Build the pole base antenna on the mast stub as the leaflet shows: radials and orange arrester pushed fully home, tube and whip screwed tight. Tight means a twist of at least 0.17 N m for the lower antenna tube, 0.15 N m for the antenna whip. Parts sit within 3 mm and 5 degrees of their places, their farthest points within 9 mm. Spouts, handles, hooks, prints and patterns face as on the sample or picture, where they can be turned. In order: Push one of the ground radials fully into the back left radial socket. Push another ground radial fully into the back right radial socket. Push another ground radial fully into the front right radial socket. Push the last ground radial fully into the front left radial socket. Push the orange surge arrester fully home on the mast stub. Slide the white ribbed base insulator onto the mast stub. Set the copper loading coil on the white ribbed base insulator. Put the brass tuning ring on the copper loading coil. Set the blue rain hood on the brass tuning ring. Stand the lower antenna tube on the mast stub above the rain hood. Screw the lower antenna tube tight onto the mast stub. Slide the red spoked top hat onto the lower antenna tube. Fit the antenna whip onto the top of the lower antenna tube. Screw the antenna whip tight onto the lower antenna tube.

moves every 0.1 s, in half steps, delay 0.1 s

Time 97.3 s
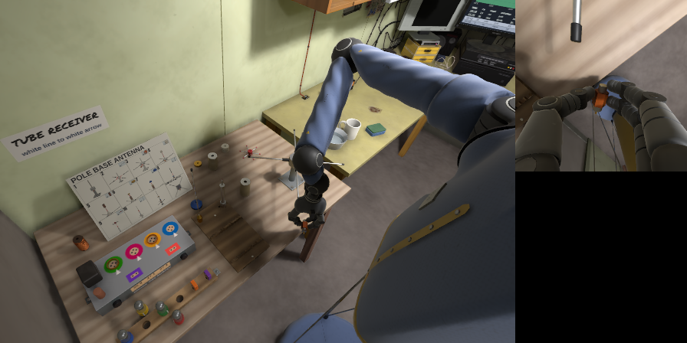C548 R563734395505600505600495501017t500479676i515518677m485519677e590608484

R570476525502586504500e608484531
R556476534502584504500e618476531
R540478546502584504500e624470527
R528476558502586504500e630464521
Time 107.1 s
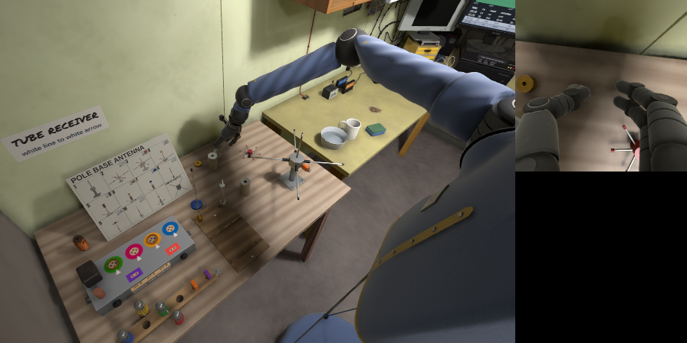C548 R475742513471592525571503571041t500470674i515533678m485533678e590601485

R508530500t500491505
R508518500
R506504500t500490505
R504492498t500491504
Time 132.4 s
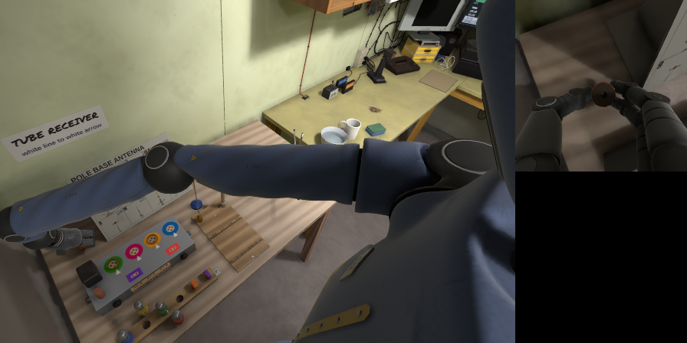C548 R353741373489592538596500527025t500476676i515523678m485524678e461620357

R550422506
R568428509498498500500
R590440511
R604450513e545446600
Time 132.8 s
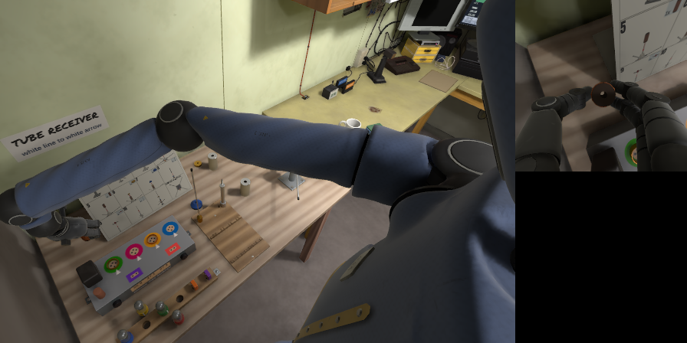C548 R365726374487592538596501528025t500476676i515523678m485524678e466606378

R610456513e537414578
R618460513498500496500e541412574
R622460513e541416566
R622464513498500496500e545424560
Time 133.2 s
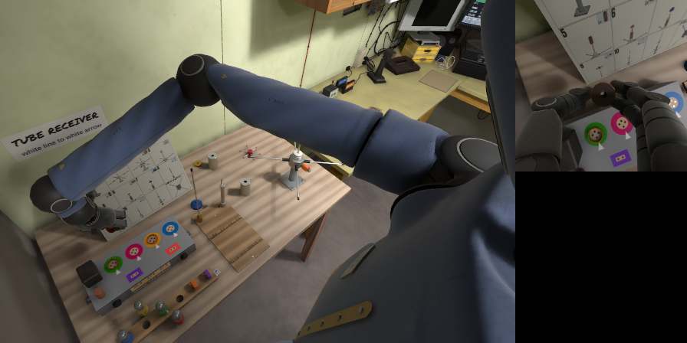C548 R389717378487592538596502529025t500476676i515523678m485524678e476589399

R622458515
R622462515
R620460515498500496500
R620462513
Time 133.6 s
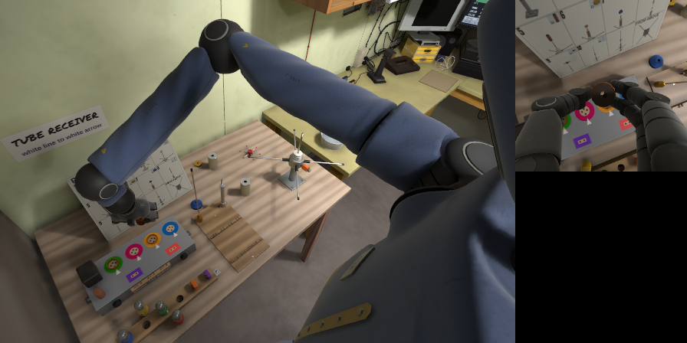C548 R416708381487592537596501529025t500476676i515523678m485524678e488575414

R620462511e564464555
R620462511500500496500
R618458513
R616462513500500498500e566456543
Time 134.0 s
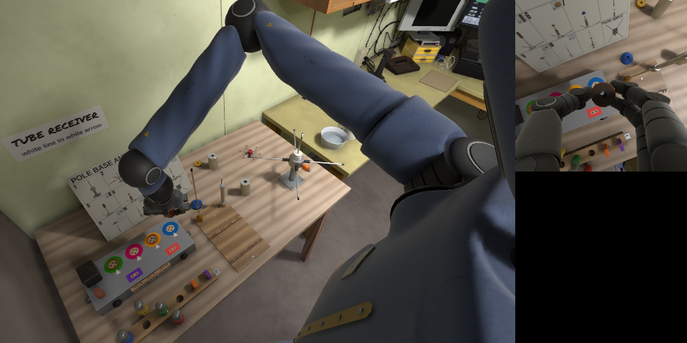C548 R442700384487592537595501530025t500476676i515523678m485524678e503566426

R606466511500500498500e552434524
R588470509e544446518
R566476505500500496500e540472520
R546484502e532488518
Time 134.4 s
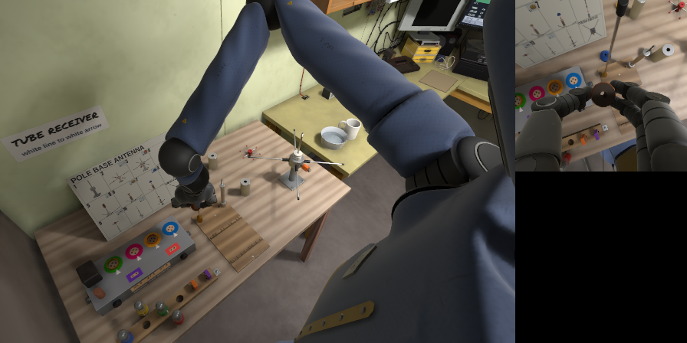C548 R461694387487592537595502531025t500476676i515523678m485524678e514555433

R522492500
hold
hold
hold
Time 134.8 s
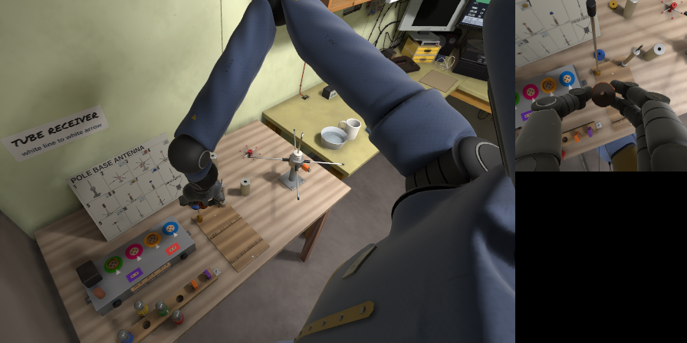C548 R467692388488592536595500531025t500476676i515523678m485524678e518553435

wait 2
R500498496
hold
R498498496
hold
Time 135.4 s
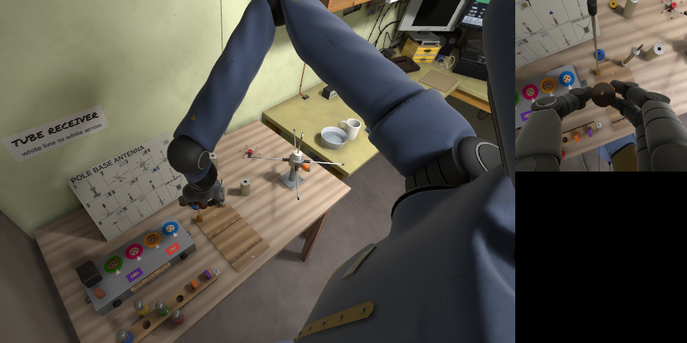C548 R467692388488592536595500531025t500476676i515523678m485524678e518553434

hold
hold
B499497500
B497490500
B494481501
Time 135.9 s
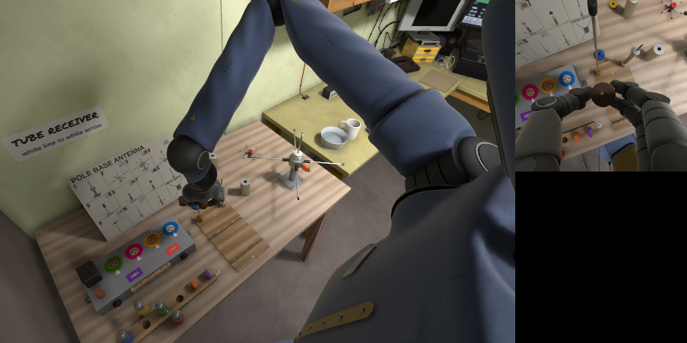C548 R467693388488592537595500531025t500476676i515523678m485524678e518553435

B491473501
B489466500
B488460500
B486455500
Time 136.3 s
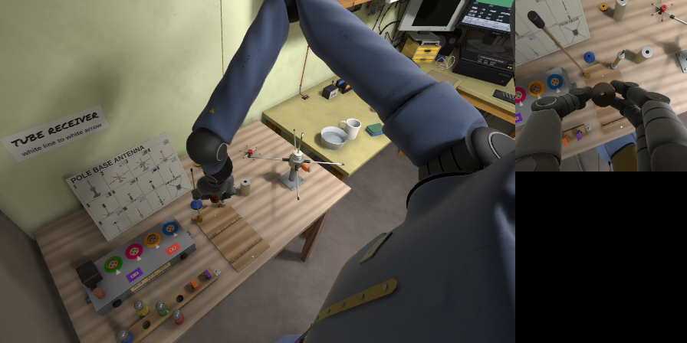C548 R479692396488592537595500531025t500476676i515523678m485524678e528553442

B485453500
B484451501
B485452501
B485453500
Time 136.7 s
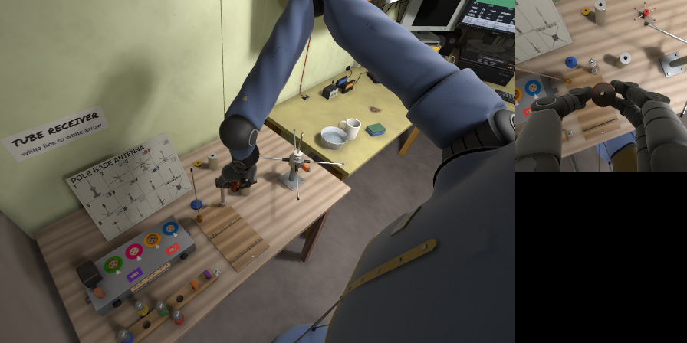C548 R496693409488592536595500531025t500476676i515523678m485524678e544553454

B486457500
B488461500
B490467500
B492476500
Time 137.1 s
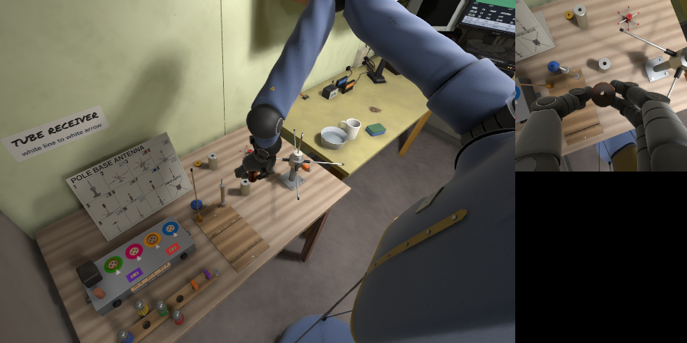C548 R510692419488592536595500531025t500476676i515523678m485524678e560553466

B495484500
B498491500
hold
hold
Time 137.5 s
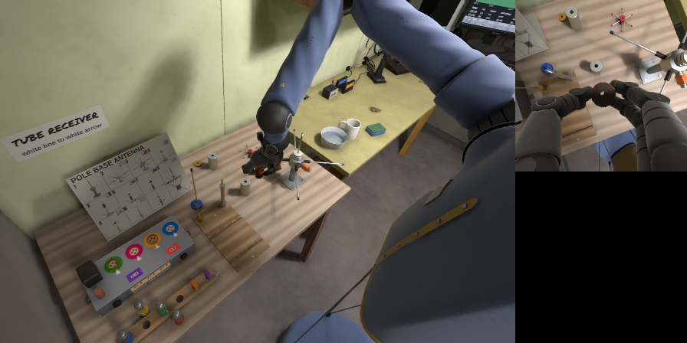C548 R516692424488592536595500531025t500476676i515523678m485524678e565553470

hold
hold
R522486520500494500500
R540474544500488500500
